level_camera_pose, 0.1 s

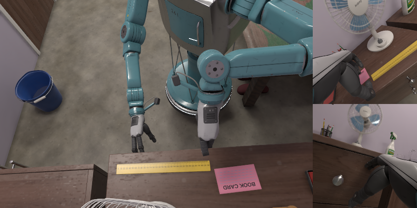R -120 824 260, 35 68 -64, -31 -56 -77, 96, tips 15 -12 123, 21 103 124, 4 105 125. L 66 601 215, -6 100 -1, -3 1 100, 30, tips 16 -15 107, 16 -78 107, 6 -43 74. Camera 930, -9 87 48, 99 11 0
R470706315535568436469444423096t500500500i500500500m500500500 L516650304494600499497501600030t500500500i500500500m500500500

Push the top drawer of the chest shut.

R470706313536568436469444423096i501513495m499510498 L516651303494600499496500600030m500500499
